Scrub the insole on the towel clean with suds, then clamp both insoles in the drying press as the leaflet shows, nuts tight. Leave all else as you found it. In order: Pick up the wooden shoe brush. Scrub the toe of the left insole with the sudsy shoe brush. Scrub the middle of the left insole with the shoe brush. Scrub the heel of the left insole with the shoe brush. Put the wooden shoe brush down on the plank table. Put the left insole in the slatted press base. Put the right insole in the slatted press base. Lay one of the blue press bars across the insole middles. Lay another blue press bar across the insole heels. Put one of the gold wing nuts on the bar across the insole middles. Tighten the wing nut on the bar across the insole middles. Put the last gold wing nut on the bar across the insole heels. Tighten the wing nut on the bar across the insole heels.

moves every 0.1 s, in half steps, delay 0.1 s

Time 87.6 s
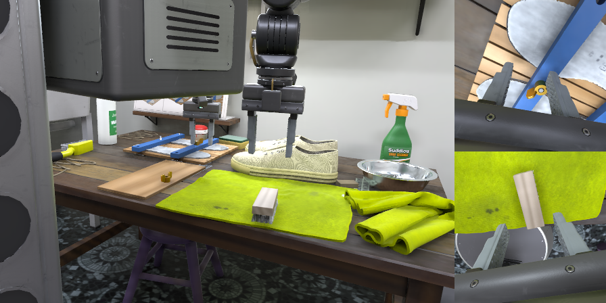C514 R521539416500600500597500476060e570438399 L480560526500600500401500515045e429470504

L485502533
L484504521
L489504507
hold
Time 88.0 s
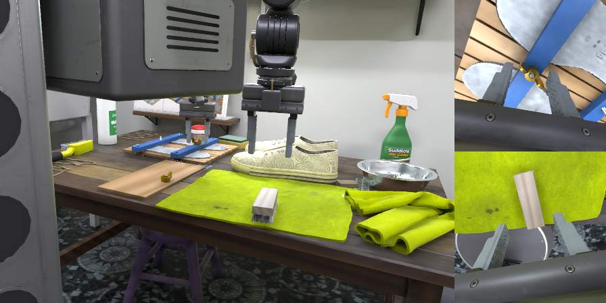C514 R521539416500600500597500476060e570438399 L477561532500600500401500511046e428470504

hold
L502500500500498500460
L500500500500498500460
L500500500500500500460
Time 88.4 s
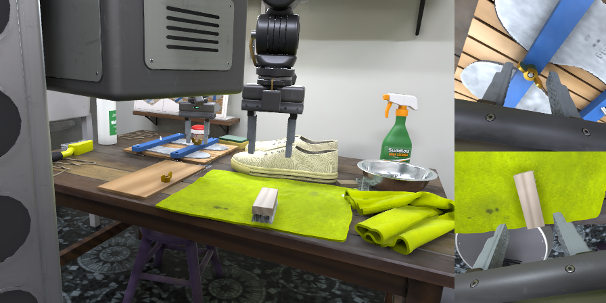C514 R521539416500600500597500476060e570438399 L477561532500600500401500511046e428470504

L500498500500500500460
hold
hold
hold
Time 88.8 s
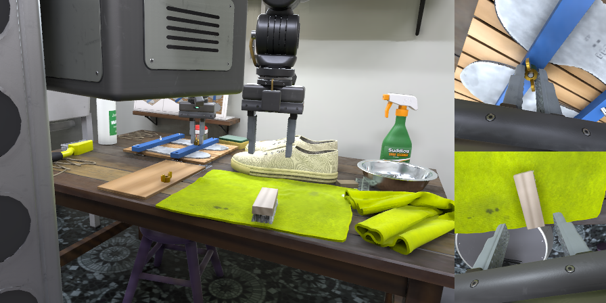C514 R521539416500600500597500476060e570438399 L477561532500600500401500511016e428470504

hold
hold
hold
hold
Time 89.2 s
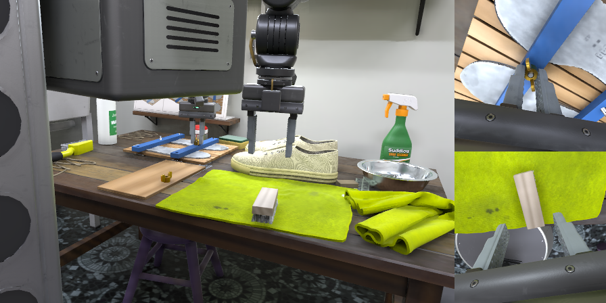C514 R521539416500600500597500476060e570438399 L477561532500600500401500511016e428470504

hold
hold
L502496500
hold
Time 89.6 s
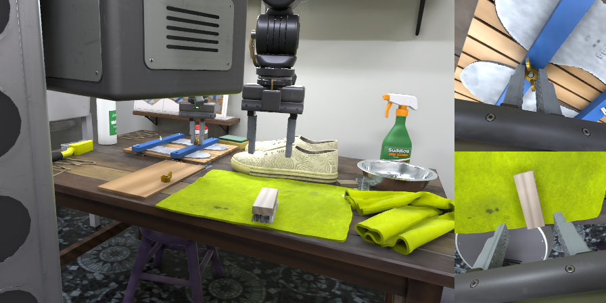C514 R521539416500600500597500476060e570438399 L477561532500600500401500511016e428470504

hold
L502496500500544500500
L504496500500586500500
L504496498500610500500e508476501
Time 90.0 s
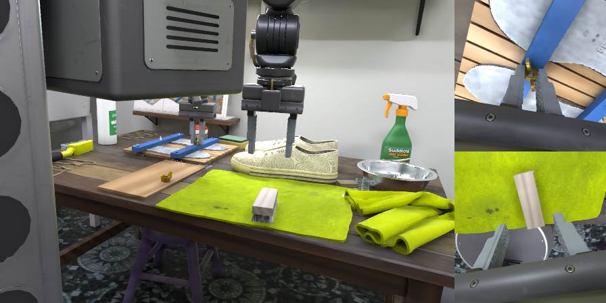C514 R521539416500600500597500476060e570438399 L477561532500600500402500519016e428470504

L504496498500612500500
L502496498500614500500
L502496498500612500500e510472501
L502496498500612500500
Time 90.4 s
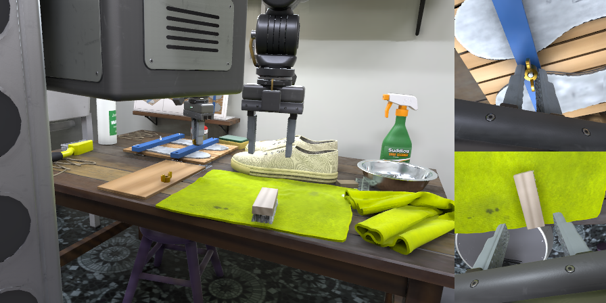C514 R521539416500600500597500476060e570438399 L477561531500600500450500587016e429466504

L502496498500612500500
L502496498500614500500
L500496498500612500500
L500498498500612500500e502492498
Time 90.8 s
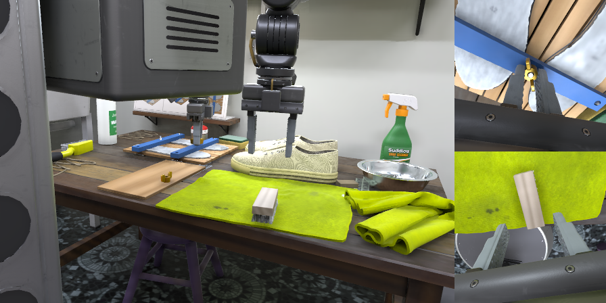C514 R521539416500600500597500476060e570438399 L477561531500600500525500597016e431461504

L500500498500612500500
L500502498500612500500e500502500
L500506500500614500500
L500508500500616500500e500508502
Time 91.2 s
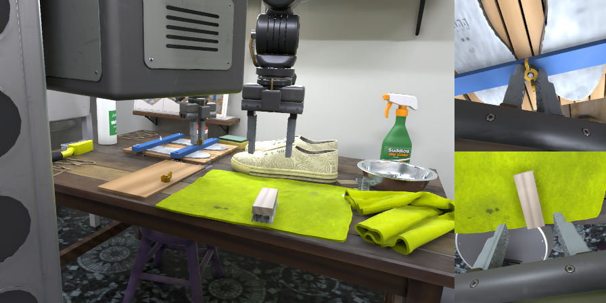C514 R521539416500600500597500476060e570438399 L477561531500600500579500562016e432460504

L500510498500618500500e498512502
L500512498500614500500e500508500
L500512496500612500500e500506500
L498512496500608500500e498506502
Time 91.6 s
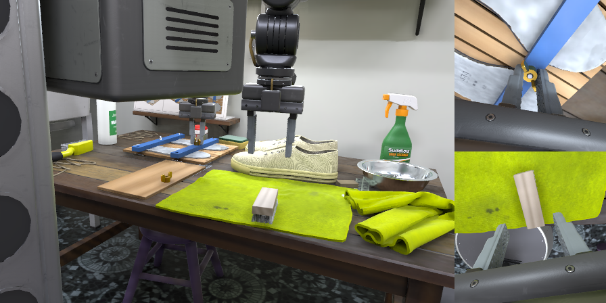C514 R521539416500600501597500476060e570438399 L477561531500600500599500485018e431461504

L498514498498606500500e498510500
L498514498498598500500e502504502
L498516498498592500500e502508500
L498518498500586502500e504510500
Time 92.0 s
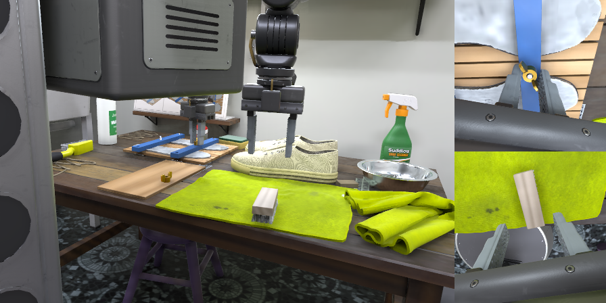C514 R521539416500600501597500476060e570438399 L477561531500600500577500437022e431461504

L498522498500582502500e508506499
L498524498498578502500e510506497
L498526498498574500500e502510500
L498528498498570500500e502512498
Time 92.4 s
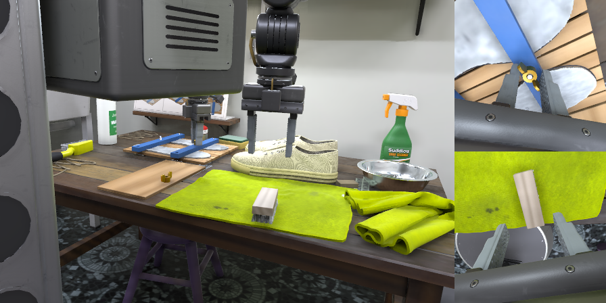C514 R521539416500600501597500476060e570438399 L477561531500600500539501408027e431461504

L498528498498568500500e506510500
L498528498498568502500e508514499
L498528498500570502500e504518500
L496528498500570502500e504510498
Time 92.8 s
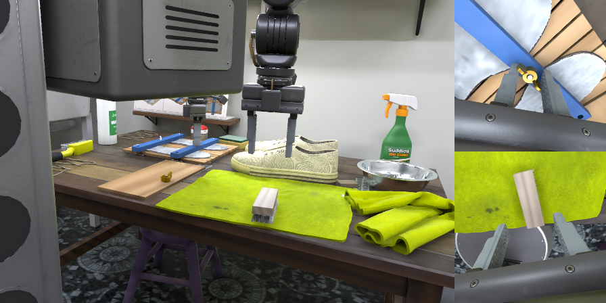C514 R521539416500600501597500476060e570438399 L477562531500600500510500400029e431462504

L496528498498572502500
L496528498498572502500e506510498
L496528500498572502500e506514498
L496528500500562502500
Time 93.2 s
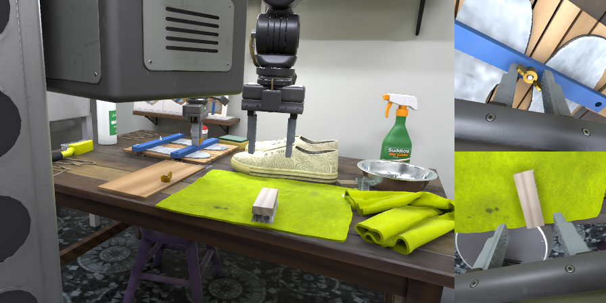C514 R521539416500600501597500476060e570438399 L477562531500600500480500402031e431462504

L496526500500550502500
L496526500500540502500
hold
hold
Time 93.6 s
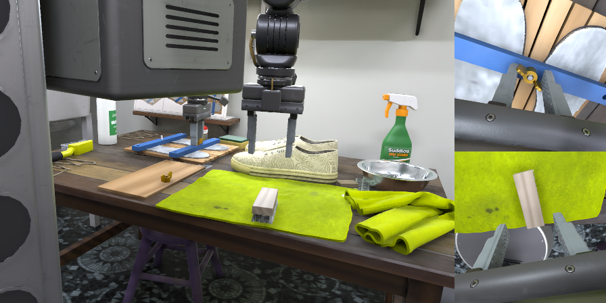C514 R521539416500600501597500476060e570438399 L477562531500600500465500406032e431462504

L496526496
hold
hold
hold
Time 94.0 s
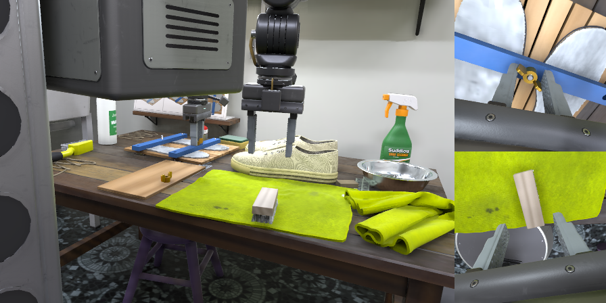C514 R521539416500600501597500476060e570438399 L477562531500600501465501406032e431462504

hold
hold
hold
hold
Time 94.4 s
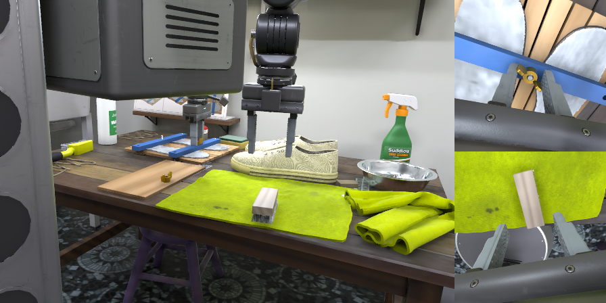C514 R521539416500600501597500476060e570438399 L477562531500600501465501406032e431462504

hold
hold
hold
hold
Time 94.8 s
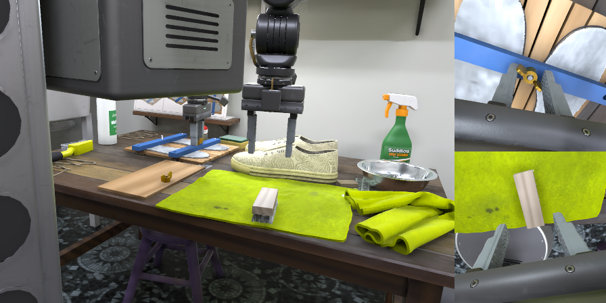C514 R521539416500600501597500476060e570438399 L477562531500600501465501406032e431462504

hold
hold
hold
hold
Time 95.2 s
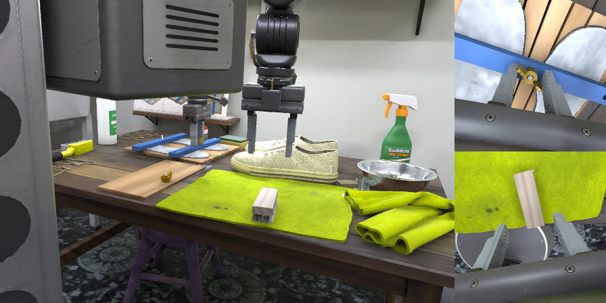C514 R521539416500600501597500476060e570438399 L477562531500600501465501407032e431462504

hold
hold
hold
hold
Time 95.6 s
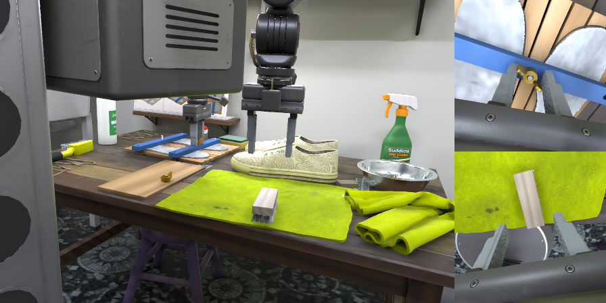C514 R521539416500600501597500476060e570438399 L477562531500600501464501407032e431462504

hold
hold
hold
hold
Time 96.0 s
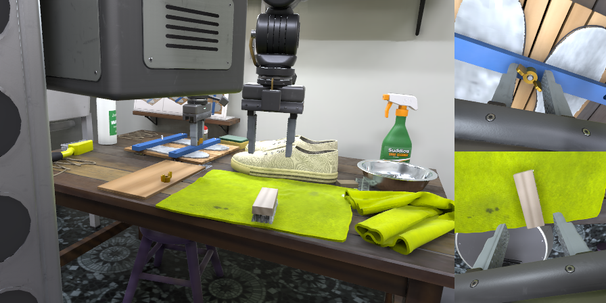C514 R521539416500600501597500476060e570438399 L477562531500600501464501407032e431462504

hold
hold
hold
hold
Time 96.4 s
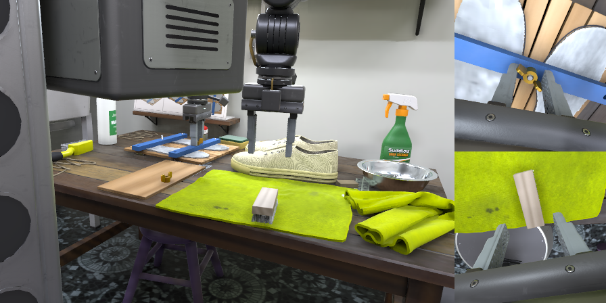C514 R521539416500600501597500476060e570438399 L477562531500600501464501407033e431462504

hold
hold
hold
hold
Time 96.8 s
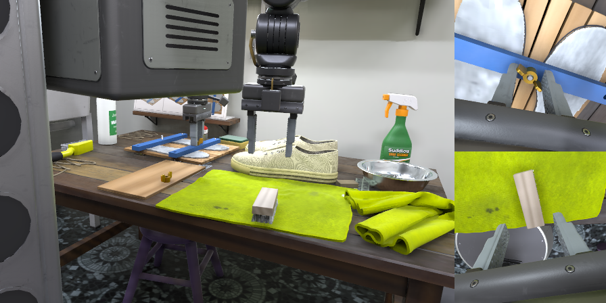C514 R521539416500600501597500476060e570438399 L477562531500600501464501407033e431462504

hold
hold
hold
hold
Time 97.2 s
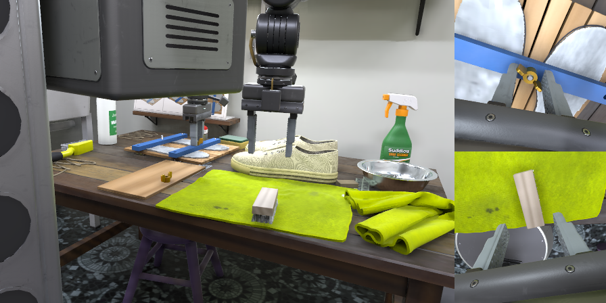C514 R521539416500600501597500476060e570438399 L477562531500600501464501407033e431462504

hold
hold
hold
hold
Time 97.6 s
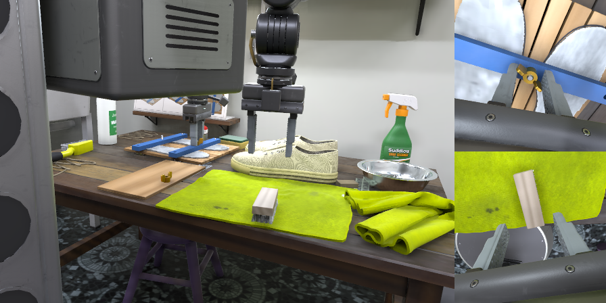C514 R521539416500600501597500476060e570438399 L477562531500600501464501407033e431462504

hold
L498518498498484502500
L500512500498452502511
L500502500500458502500
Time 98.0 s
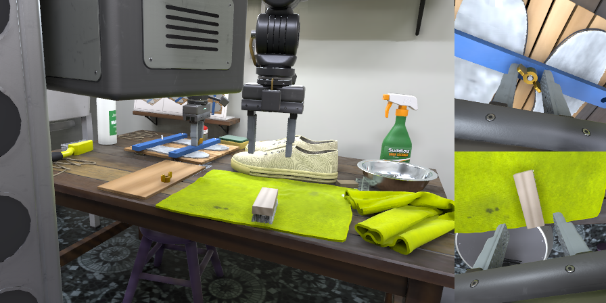C514 R521539416500600501597500476060e570438399 L477562531500600500469501405030e431462504

L502494500
L500492496500502500500
L498488498
L496470498500500500500
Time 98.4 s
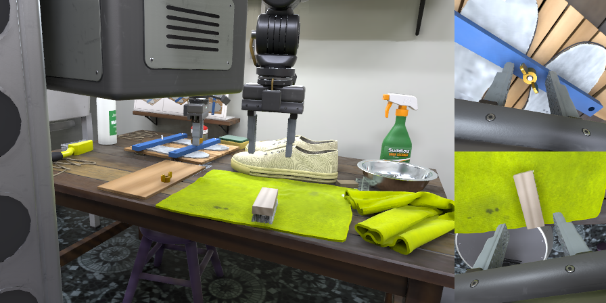C514 R521539416500600500597500476060e570438399 L477561531500600500488500401044e431462504

L497446490500496500492
L494444453500478500500
L488462415500460500500
L482486390500448500500
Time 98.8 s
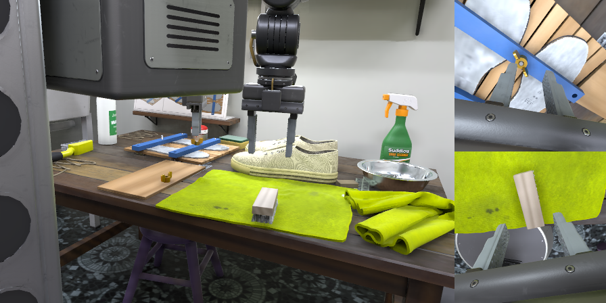C514 R521539416500600500597500476060e570437399 L477553528500600500493500400036e426457505

L483496384500444500500
Re500502500 L481502380498442500500e476508502
Re500504500 L481504380498442500500e490506501
L481504382498444502500e504494500
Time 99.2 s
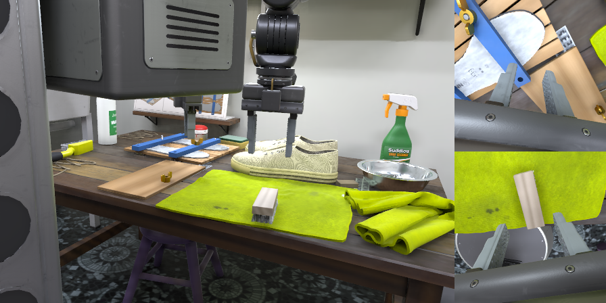C514 R521539416500600500597500476060e570438399 L473551503500600501534501406036e418458506

L481504378498442502500e520496498
L481502378498442500500e530500498
L481502380500442500500
L483504380500444500500
